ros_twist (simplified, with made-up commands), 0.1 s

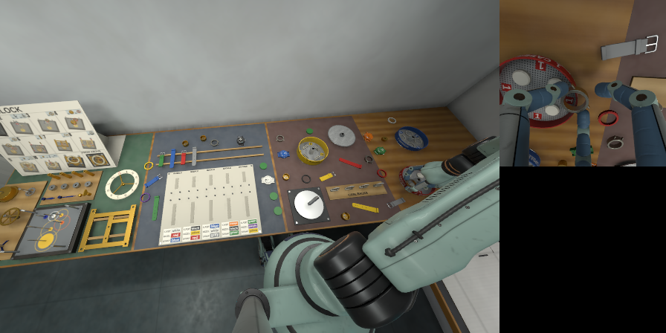R 215 -503 852, 1 0 -100, 45 90 1, 40, tips 0 -29 146, 23 13 145, -24 15 146. Base. Head -6 63. Camera 35 203 1510, 45 -5 -89, -11 -99 0

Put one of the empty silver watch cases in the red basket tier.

twist: {linear: {x: -0.041, y: -0.088, z: -0.034}, angular: {x: 0.00, y: 0.00, z: 0.00}}
gripper: {position: 0.025}
thumb: {thumb_x: 0.000, thumb_y: 0.000, thumb_z: 0.000}
index: {index_x: 0.000, index_y: 0.000, index_z: 0.000}
middle: {middle_x: 0.000, middle_y: 0.000, middle_z: 0.000}
cmd_vel: {linear: {x: 0.000, y: 0.000}, angular: {z: 0.00}}
head: {pan: 0.00, tilt: 0.00}
